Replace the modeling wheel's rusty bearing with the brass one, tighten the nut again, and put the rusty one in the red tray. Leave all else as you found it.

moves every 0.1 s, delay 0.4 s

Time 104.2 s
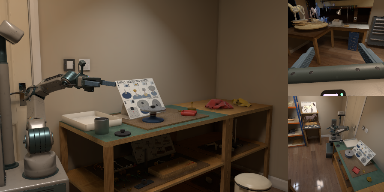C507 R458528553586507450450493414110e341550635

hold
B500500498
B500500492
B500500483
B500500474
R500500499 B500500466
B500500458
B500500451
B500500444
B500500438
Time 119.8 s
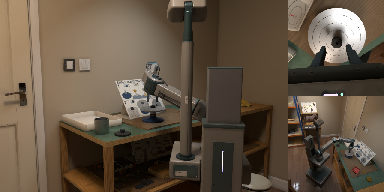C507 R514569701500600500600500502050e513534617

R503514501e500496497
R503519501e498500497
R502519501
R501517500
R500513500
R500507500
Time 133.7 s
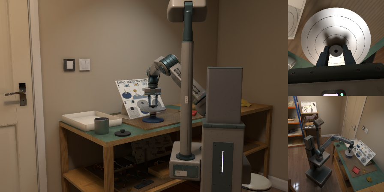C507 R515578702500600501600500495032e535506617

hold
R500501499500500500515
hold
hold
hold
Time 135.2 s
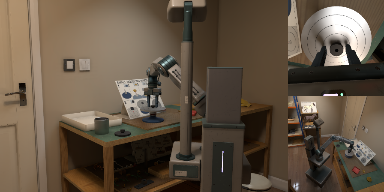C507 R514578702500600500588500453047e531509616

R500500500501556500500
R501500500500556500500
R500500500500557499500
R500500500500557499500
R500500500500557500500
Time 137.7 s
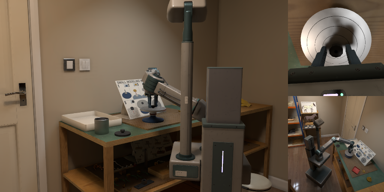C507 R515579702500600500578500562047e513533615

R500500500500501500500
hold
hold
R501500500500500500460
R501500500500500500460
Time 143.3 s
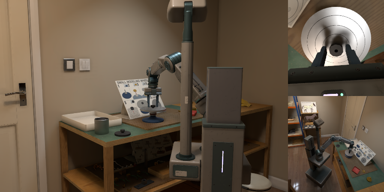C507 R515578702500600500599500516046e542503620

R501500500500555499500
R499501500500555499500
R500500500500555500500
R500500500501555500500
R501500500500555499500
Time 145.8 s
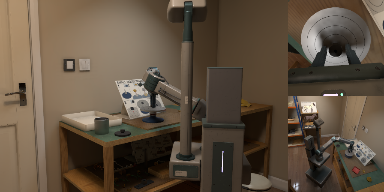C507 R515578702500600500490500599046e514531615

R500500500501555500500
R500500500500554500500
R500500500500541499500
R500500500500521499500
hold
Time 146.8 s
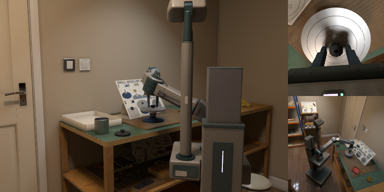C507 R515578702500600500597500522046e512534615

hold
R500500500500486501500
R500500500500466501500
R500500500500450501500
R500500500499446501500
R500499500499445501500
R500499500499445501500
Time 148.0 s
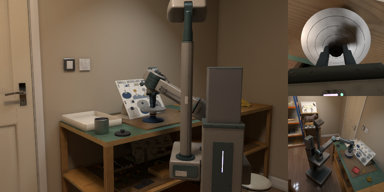C507 R515578702501600501535499594032e515528614

R500499500499445500500
R500499501499445500500
R500499501499445500500
R500499501499445500500
R500499501499445500500
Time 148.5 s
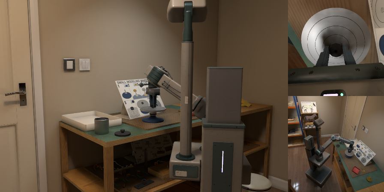C507 R515578702500600501443499582032e519522613

R500499501499445500500
R500499501499445500500
R500498501500445500500
R500498501500445501500
R500498501500445501500
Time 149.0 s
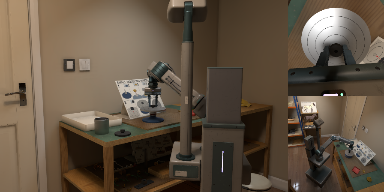C507 R515578702500600500400500499032e524516614

R499498501500445501500
R499498501499445501500e508494503
R499498500499444501500e505497502
R499498500499444501500e501499501
R499498500499445501500e500501501
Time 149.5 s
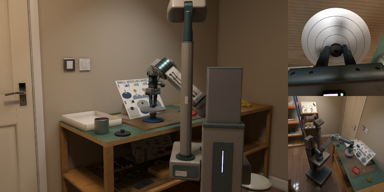C507 R515578702500600500444500417032e529511615

R499498500498445501500e501500502
R499498500498445501500e502500502
R499498499498445501500e502499502
R499498499499445501500
R499498499499453500500
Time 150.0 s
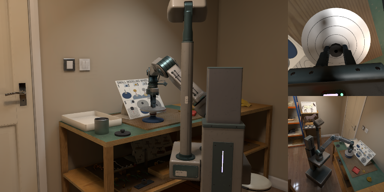C507 R515578702501600501537501407032e531509616

R500498499499466500500
R500498499499475500500
R500498499499478500500e512494505
R501500499499479500500e523488510
R500500499499484501500e527487511
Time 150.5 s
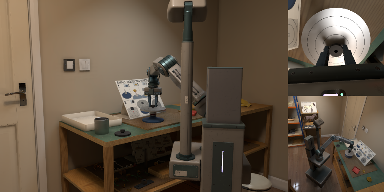C507 R515578702500600501597500475032e533508616

R500499499500491501500
hold
R500500499500500500500
hold
R500497500
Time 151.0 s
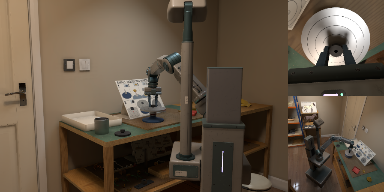C507 R515577702500600500599500514032e541503620

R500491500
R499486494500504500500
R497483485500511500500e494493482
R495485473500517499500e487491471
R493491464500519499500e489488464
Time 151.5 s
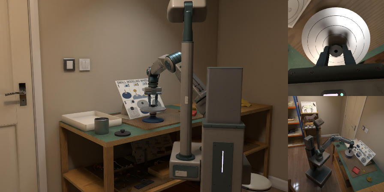C507 R515577702500600500599500516032e542503620

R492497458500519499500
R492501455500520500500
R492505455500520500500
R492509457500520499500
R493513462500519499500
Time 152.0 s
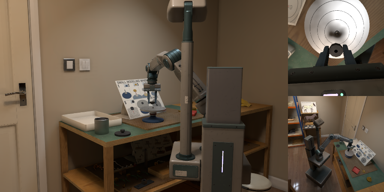C507 R513571694500600500600500499033e539499610

R493518467500519500500
R495523472500519500500
R496527477500520500500e495502487
R497532483500519500500e491505492
R499536488500519500500e485509496
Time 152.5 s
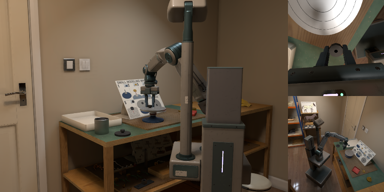C507 R509574670500600500593500462032e540492592

R499536493500517499500e482512499
R500533497500514500500
R500527499500510500500
R501520500
R500512500
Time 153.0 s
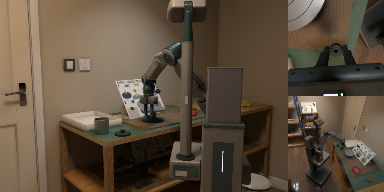C507 R507589660500600500574500433032e536494586

hold
hold
R500503500500500500516
hold
hold
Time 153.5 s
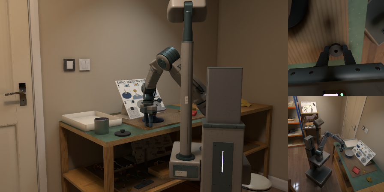C507 R506601659500600500563500423032e530498587

hold
R500497500
R500488500
R500478499500500501500
R502466499499501506500
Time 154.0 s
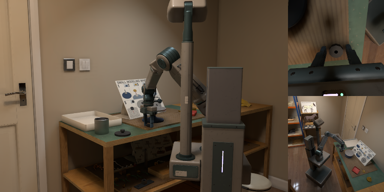C507 R506602659500600500563500423048e530499587

R505458498497503513500
R513455496496504518500
R522457493495505519500
R533461491495505520500
R541466490495505520488
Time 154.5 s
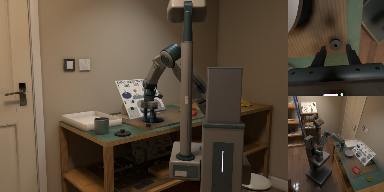C507 R506594658497600500563502422048e534495585

R546469489494504520500
R547470488494504519500
R548470488494504519500
R548470489493504519500e574500490
R546471492492505519500e560505488
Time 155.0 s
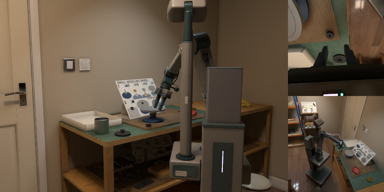C507 R522572654460592493552517416036e566480584

R543472496492508519500e547507487
R538475505490512518500e531506492
R531479515487516517500
R519486526484520517500
R512490535481524516500e509503520
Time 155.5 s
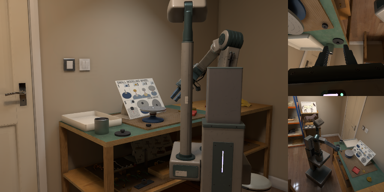C507 R546557649431572489538522410036e605477580

R504495544478526516500e524509527
R498501551475528516500e536516532
R493509554469528518500e542523541
R490516554464526520500e542530548
R487525549459521522500e539537556
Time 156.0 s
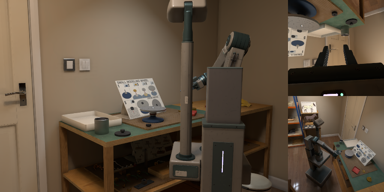C507 R558549661411546500501502400036e614479582

R485533542457517523500
R483539533456511521500
R484542524456507520500
R485540516460503517500
R487536510466501515500
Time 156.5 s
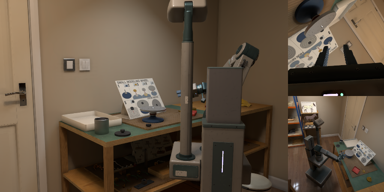C507 R553557686404520519472439425036e634492605

R490530505473500511500
R492524503479500509500
R496513501488500505500
hold
hold
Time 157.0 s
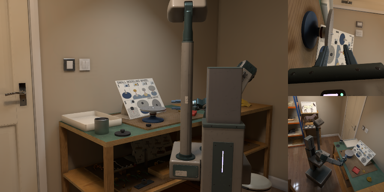C507 R545577696402503519494401485036e643515630

hold
R492503502
R483505503
R475505504
R473502505
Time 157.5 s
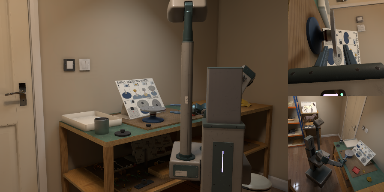C507 R544582696402500518500400500036e644522636

R471500505
R472500505
R477500504
R483499503
R491499502
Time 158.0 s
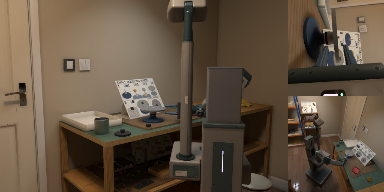C507 R534583698402500518500400500036e641526641

R497500501
hold
hold
R500500499500500500464
hold
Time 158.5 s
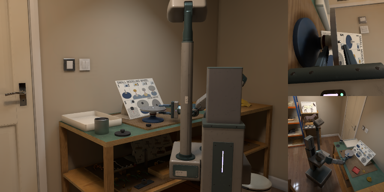C507 R524583700402500518500400500036e636528646

hold
hold
R500500500
R500494500
R500487500
R500479500
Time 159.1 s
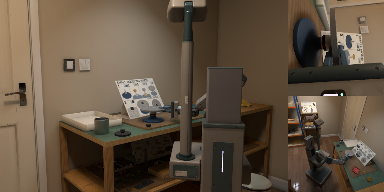C507 R525583700402500518500400500009e636528646

R500475499
R500476500501500503500
R500479500
R500486500
hold
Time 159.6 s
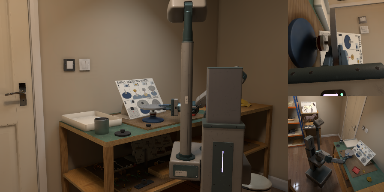C507 R525579700402502519498400501010e635524644

hold
hold
R507494499500502502500
R515490498500504502500
R527490497501506502500
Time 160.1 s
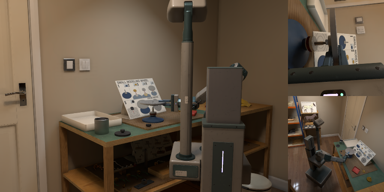C507 R524572700402501519499400500010e634519641

R535495496501507502500
R543498496500508502500
R546499494500509502500
R546501494500509502500
R545505495501510502500
R543514496501511502500
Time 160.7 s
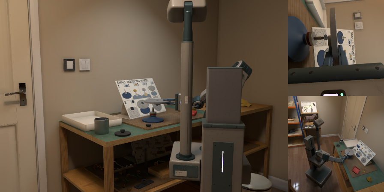C507 R532570699403501525499400500010e640515634

R539522497501511501500
R530531498500511501500
R522536500500511501500
R512536500500509502500e519532509
R506533500501506502500e515531512
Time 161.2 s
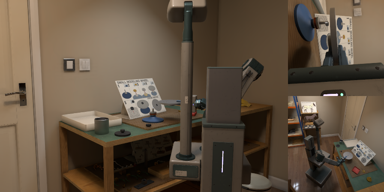C507 R557573697410500543500400500010e650513620

R502528500501503501500e512528511
R500523500501501501500e509524510
R500516500e507518507
R500511499e504513505
R500505499e503507502
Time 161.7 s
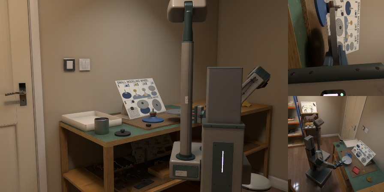C507 R567590696418500557500400501010e659525622

Re502504501
hold
hold
R500502500500500499514
hold
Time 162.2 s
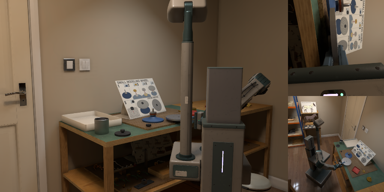C507 R567598696419499558501400500010e661533625

hold
R500500500
R503500497
R509500493
R515500489
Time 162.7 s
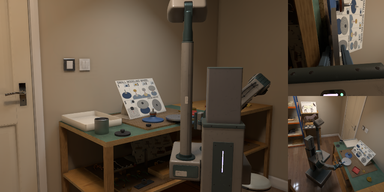C507 R567599696419499558500400500024e661533625

R520500486
R522499485
R523499484e509493479
R521493484e506487477
R520480485e500475473
R515463489e489461471
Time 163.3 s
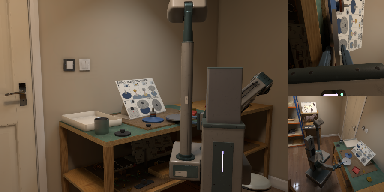C507 R571599693419500558500400500024e663531621

R508450494e479451470
R502443498e470447470
R500440499499500500500e464448469
R500441502498500500540
R498441507497501501500
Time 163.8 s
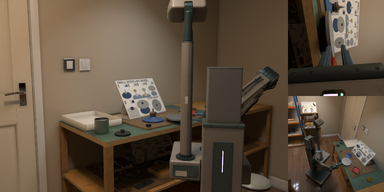C507 R582593685419500559500400500024e664521608

R494454521492504502500
R488474538486509502500
R482493550480512503500
R476505554477514505500
R471511552474516506500
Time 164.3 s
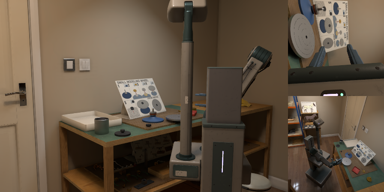C507 R584565685419502559499400502054e644495593

R467514548472517507500
R460515539470517508500e482503530
R454517531469518509500e480504531
R449517520468518509500
R445517508467517508500
